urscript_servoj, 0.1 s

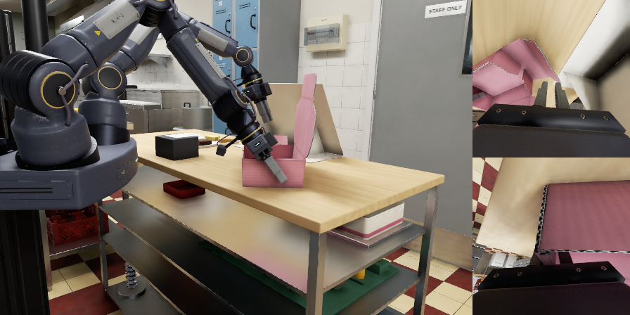R joints -55 71 -44 99 -32 5 70, 564 -38 870, 59 -13 -80, 8 99 -10, 24. L joints 32 33 29 90 -36 41 -28, 574 307 986, 37 -13 -92, 58 81 12, 15. Torso joints 549. Base. Camera 401 -917 1103, 5 98 -20, 100 -5 1
servoj([-0.9679, 1.2346, -0.7697, 1.7301, -0.5599, 0.0837, 1.2294]) # right
rq_move(199) # right
servoj([0.5621, 0.5822, 0.5027, 1.5696, -0.6223, 0.7107, -0.4934]) # left
rq_move(221) # left
set_torso([0.549])
set_base([0.000, 0.000, 0.0000])

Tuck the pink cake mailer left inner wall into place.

servoj([-0.9936, 1.2828, -0.8035, 1.7299, -0.5406, 0.0548, 1.2600]) # right
servoj([0.6302, 0.5866, 0.4456, 1.6318, -0.5331, 0.4327, -0.2772]) # left
set_base([0.000, 0.000, 0.0002])
